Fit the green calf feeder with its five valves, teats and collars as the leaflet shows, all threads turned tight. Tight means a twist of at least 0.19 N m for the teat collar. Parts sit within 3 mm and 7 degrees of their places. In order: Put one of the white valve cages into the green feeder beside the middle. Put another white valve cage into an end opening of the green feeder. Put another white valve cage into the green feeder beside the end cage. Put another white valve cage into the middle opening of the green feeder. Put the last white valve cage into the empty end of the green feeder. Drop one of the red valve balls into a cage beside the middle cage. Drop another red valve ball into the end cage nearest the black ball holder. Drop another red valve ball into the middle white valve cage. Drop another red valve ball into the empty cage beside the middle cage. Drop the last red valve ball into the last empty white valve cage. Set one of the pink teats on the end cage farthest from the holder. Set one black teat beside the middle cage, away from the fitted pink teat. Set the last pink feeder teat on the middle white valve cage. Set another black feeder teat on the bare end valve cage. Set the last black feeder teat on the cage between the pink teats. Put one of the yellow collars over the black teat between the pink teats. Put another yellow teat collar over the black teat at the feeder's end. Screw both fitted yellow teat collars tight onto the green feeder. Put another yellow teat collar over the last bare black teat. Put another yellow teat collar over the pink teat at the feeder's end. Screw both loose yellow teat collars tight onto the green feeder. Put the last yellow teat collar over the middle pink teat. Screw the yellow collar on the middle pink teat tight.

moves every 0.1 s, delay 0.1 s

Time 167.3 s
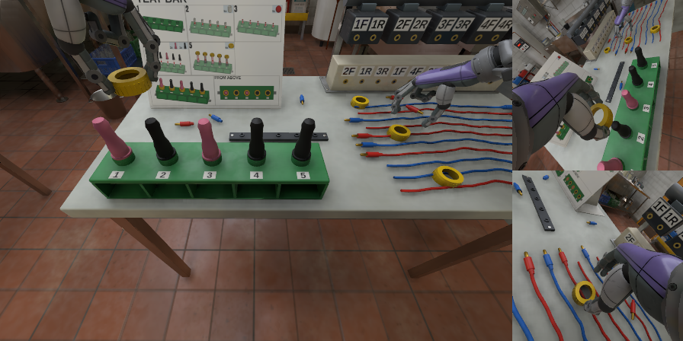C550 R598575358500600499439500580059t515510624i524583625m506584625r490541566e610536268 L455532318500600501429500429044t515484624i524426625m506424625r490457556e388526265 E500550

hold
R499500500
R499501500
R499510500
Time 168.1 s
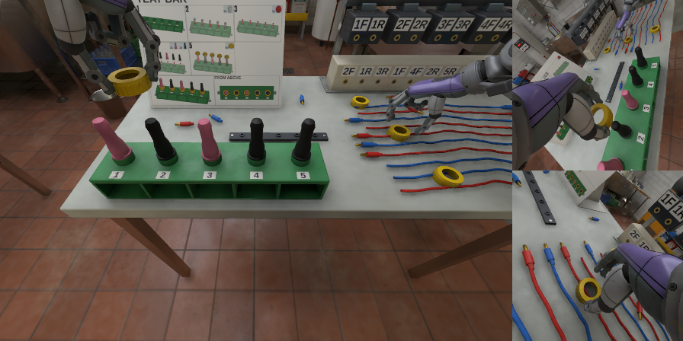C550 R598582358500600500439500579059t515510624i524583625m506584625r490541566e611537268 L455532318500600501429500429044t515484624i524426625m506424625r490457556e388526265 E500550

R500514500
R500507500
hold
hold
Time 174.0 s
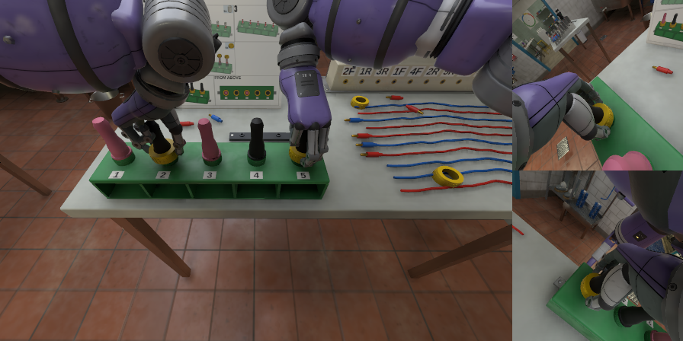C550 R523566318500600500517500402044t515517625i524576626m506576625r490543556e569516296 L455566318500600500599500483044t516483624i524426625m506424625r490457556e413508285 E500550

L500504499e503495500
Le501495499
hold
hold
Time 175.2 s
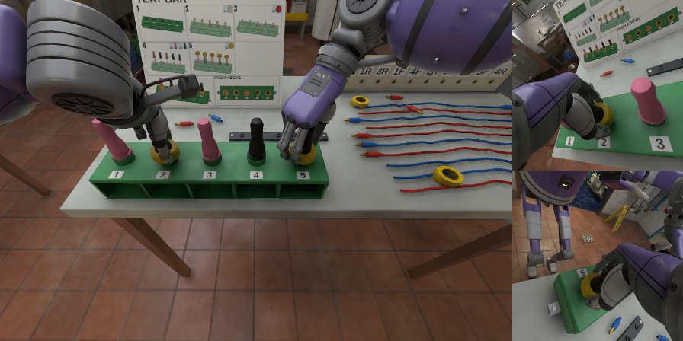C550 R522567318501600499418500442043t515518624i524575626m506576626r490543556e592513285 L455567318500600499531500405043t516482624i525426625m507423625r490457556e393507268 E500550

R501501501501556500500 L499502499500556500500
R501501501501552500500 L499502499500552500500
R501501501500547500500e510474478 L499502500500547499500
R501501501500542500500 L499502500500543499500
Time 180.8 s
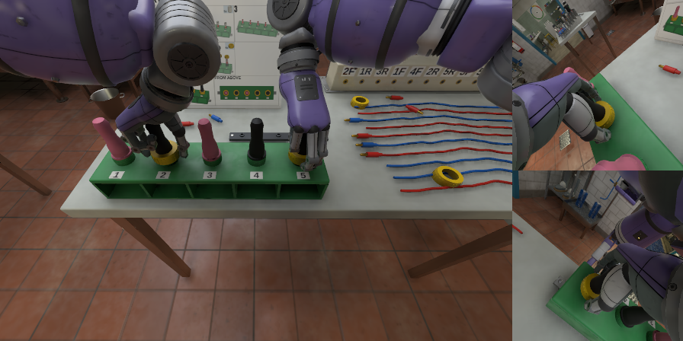C550 R523568318500600499517499401057t515511625i523583625m506582625r490541566e569515296 L455568318500600500599500487056t515489625i524418625m506418625r490460566e416501284 E500550

Rt500504500i500495500m500496500e499496500 Lt500496500i500504500m500504500
Rt500505500m500495500 Lt500495500i500505500m500505500
Ri500495500e499493500 Lt500495500i500505500m500505500
Rt500499500i500495500m500496500 Lt500496500i501500500m500505500
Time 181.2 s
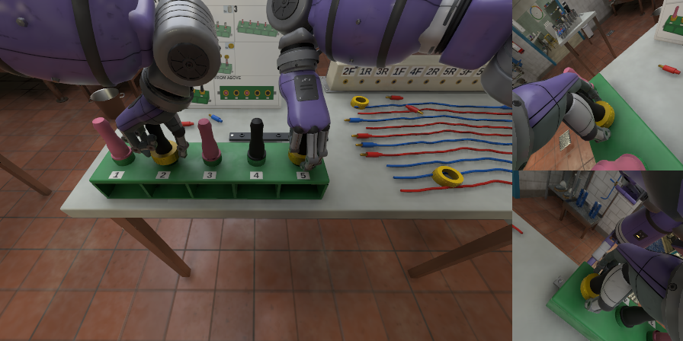C550 R523568318501600500517500401051t515513625i523579625m506579625r490541566e569514296 L455568318500600500599500486050t515486625i524421625m506421625r490460566e416501284 E500550

Rt500499500m500496500 Lt500496500i500499500m500499500
R500501500500504500500i500501500m501500500e500497499 L500501500500503500500i500503500m500501500
R500500501500523500500t501509499i500497500m500497499r500500499e512498496 L500501501500522500500t500488498i499507499m500506498r500500497
R500500501500544500500t501519497i499493499m500493498r500500497 L500501501500544500500t501480496i499512498m500512497
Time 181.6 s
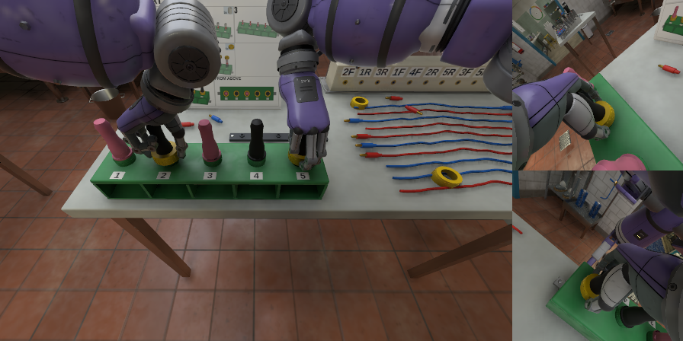C550 R523568318501600500515500401049t515513625i524576625m506576625r490541566e568513295 L455568318500600500599500485047t515483625i524421625m506421625r490460566e416501285 E500550

R500500500500556500500t502524495i499489498m500490497 L500500500500556500500t501478495r500500497e465500475
R500500500500558500500t503522496i499489498m500490497r500500497 L501500500500557500500t502477495i499512499m500512498r500500497e457510470
R500500500500558501500t503523496i499487498m500488498r500500497 L501500500500557500500r500500497
R500500500500559501500e547495470 L501500500500559499500i499512498m500513497r500500497
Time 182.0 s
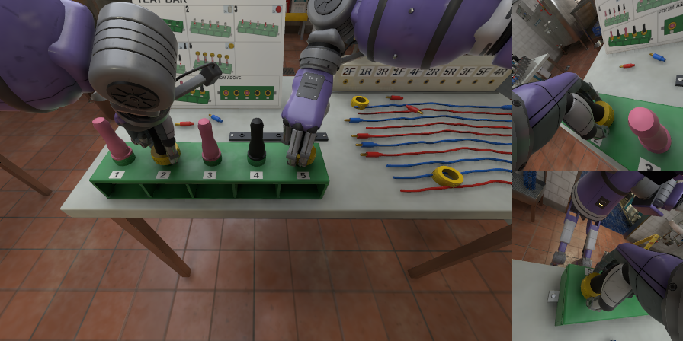C550 R522568318501600500449500414044t514516624i524575625m506576624r490541562e582513290 L455568318500600500566500425044t514482624i524423625m506423625r490459562e403502276 E500550

R501500500500558501500m499488497r500500497 L501501500500558500500t504477495r500500497e457532458
R501500501500558501500 L501501500500558500500
R501500501500555501500t504523495r500501497 L501501500499554500500r500499497
R501500501500551501500e518477473 L502501499499550500500
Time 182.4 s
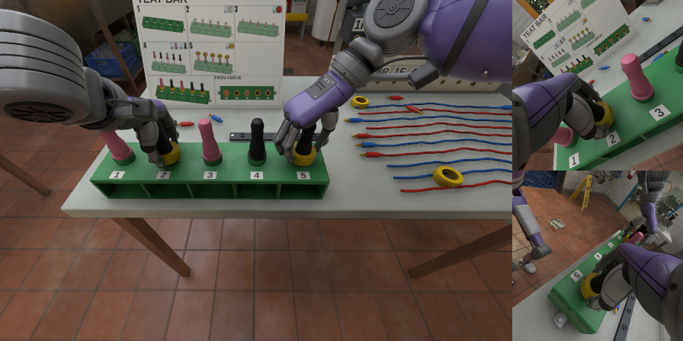C550 R522568318501600499402501480044t514516624i524575625m506575625r490541559e599510278 L455569318499600500489500401044t514482624i524423625m506424625r490459559e386513259 E500550

R501500501501545500500 L502501499499546499500
R501500500501540500500t502523495r500501499e501471484 L502501499500541499500r500499499
R501500499500536500500e500482490 L503501499500537499500
R501500499500536500500e500494496 L503501499499536500500
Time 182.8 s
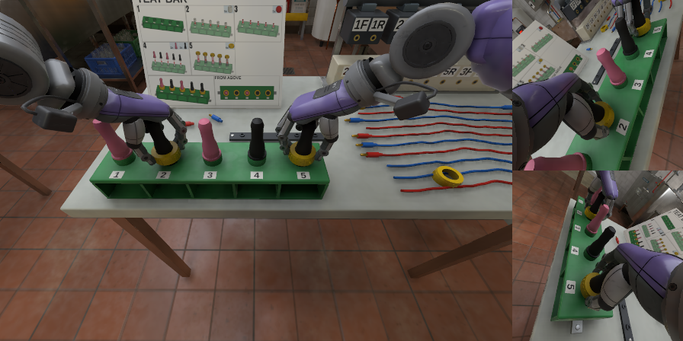C550 R523568318500600500410500544044t516517624i524576625m506575625r490542557e604500269 L455568318500600501431500427044t515483625i524424625m506424625r490458556e382517253 E500550

R501501500500537500500e501505502 L503501499499537500500e507512517
R501500500500538500500e500513508 L503501498499539500500
R501500500500542500500e495518516 L503501498498542500500m500510497r500499500
R501500500500550500500e483517526 L503501498498550501500
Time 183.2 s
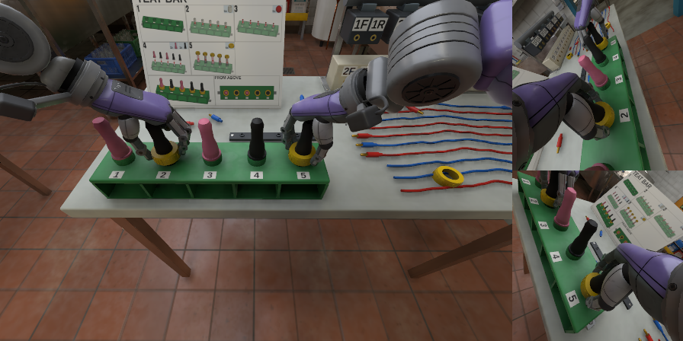C550 R522568318500600500443500582044t515517624i524576625m506575625r490543556e604500269 L455568318500600501404501470044t515483625i524424625m506425625r490458556e384521257 E500550

R501500500500556500500 L502501498499556501500
R501500500500559500500 L502501497499559500500
R501500500501558500500e450489531 L502501497498559500500e537502540
R501500500500558500500e447487526 L502501498498560501500e540496538
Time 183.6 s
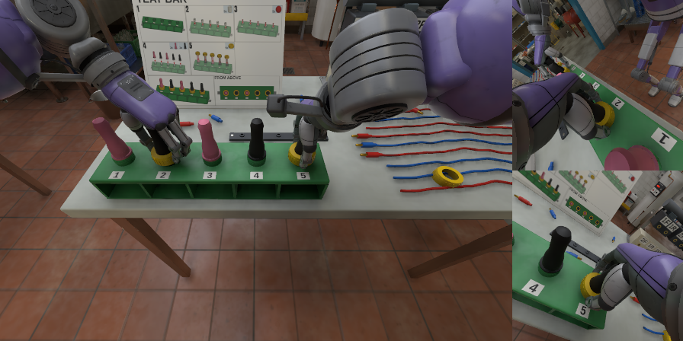C550 R523569318499600500515500599044t516516624i524575625m506575625r490543556e592503281 L455569318500600501410500543044t516483625i524424625m506425625r490457556e393522272 E500550

R501500500500559499500e449490522 L502501498499561502500
R501500500500558499500e454495517 L501500498499559502500e538491527
R500500499500551499500e461491510 L501500498499551501500e532485519
R500500499500528500500 L501500498499529501500t500475494i499510499
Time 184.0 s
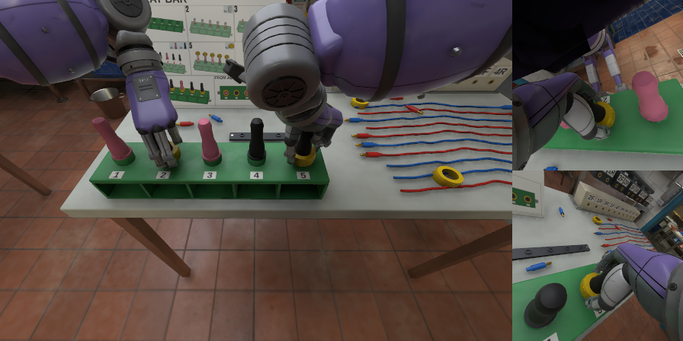C550 R523569318500600500583500556044t515516624i524575625m506575625r490543556e572499290 L455569318501600501471499596044t517483625i524424625m506425625r490457556e409520285 E500550

hold
R501500500500501500500t501524495m500490497r500501499
hold
Rt500514498i499492499m500494499 Lt499485498i499506499m500506499
Rt500502500i500499500m500499500r500499501e500500500 Lt500497500i500501500m500501500e503495501
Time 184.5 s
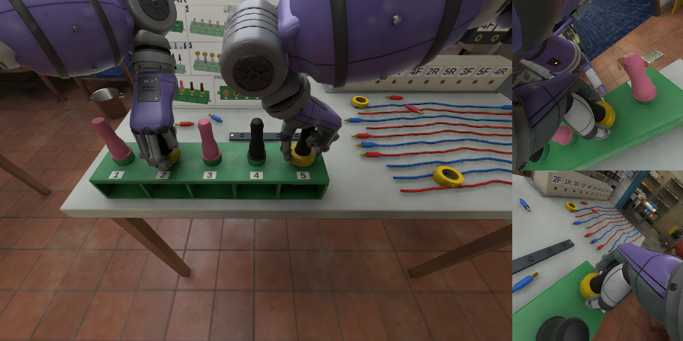C550 R523569318500600500594500533044t515516624i524575625m506575625r490543556e567498291 L455569318501600501496499600044t517483624i524424625m506425625r490457556e413517287 E500550

Rt500499500i500501500m500501500 Lt500501500i500499500m500499500
Rt500499500i500502500m500501500 Lt500501500i500498500m500498500e502493501
Rt500499500i500502500m500502500 Lt500501500i500498500m500498500
Rt500498500i500503500m500503500 Lt500501500i500497500m500497500
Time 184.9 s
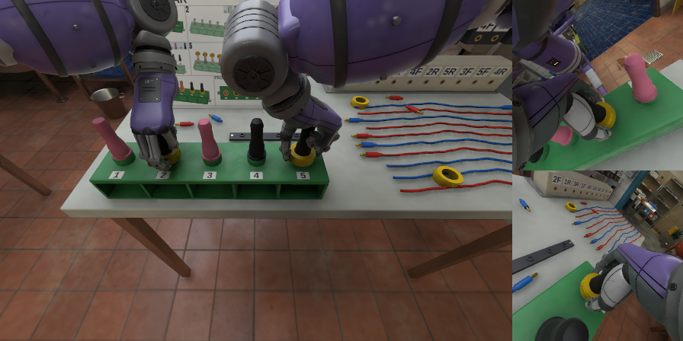C550 R523569318500600500594500534048t515513624i524577626m506576625r490542556e567498291 L455569318501600500496500600048t517487625i524423625m506424625r490457556e413516287 E500550

R500500500500491500500t500496500i500505500m500505500r500499503 L500500500500492501500t499503500i500496500m500495500r500501503
R500500500500470500500t500497500r500499505e517493492 L500500500500471501500t498503499r500501505e486499491
R500500500500452500500t500499500m500503500r500499505 L500500500500451500500t498502499i500498500r500501505
R499499500500443500500t500501500r500499505 L500500499500443499500t499500500m500499500r500501505
